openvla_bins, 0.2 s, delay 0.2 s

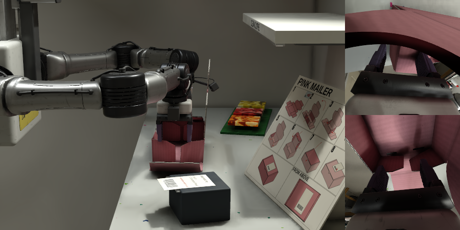R 6 60 1632, 1 98 22, 100 1 -7, 71. L 33 -2 1834, -2 99 -11, -7 -11 -99, 66. Base. Camera 502, 0 -98 -22

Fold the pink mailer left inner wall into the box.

128 128 128 128 128 128 196 128 139 131 145 128 127 152 128 128 128
